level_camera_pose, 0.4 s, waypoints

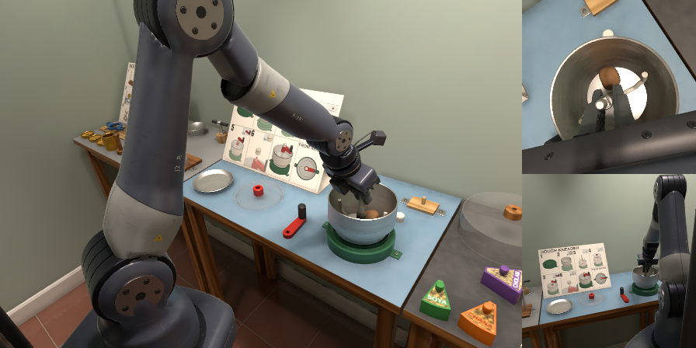R 185 477 631, 39 88 27, 56 0 -83, 13. Base. Camera 1390, -6 53 85, 99 11 0
R546619408539588527556500417013 B500500500

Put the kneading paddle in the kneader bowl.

R546620408539588527556500417023
